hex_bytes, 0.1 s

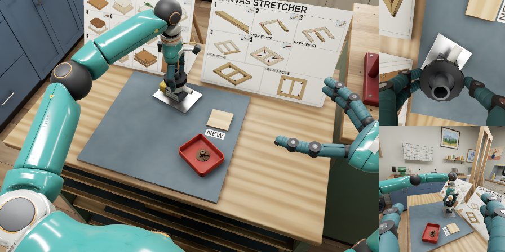R 191 438 349, -71 8 70, 69 -12 72, 126, tips 0 -75 146, 12 74 147, -12 74 147. L -76 701 726, 0 100 3, -17 3 -99, 70, tips 0 45 146, 12 -40 147, -12 -43 147. Base. Camera 808, -4 80 60, 100 5 0

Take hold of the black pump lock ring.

8008008008008008000008008008008008008008008008008008008008008008005F68008008008007D8800800800800800800800
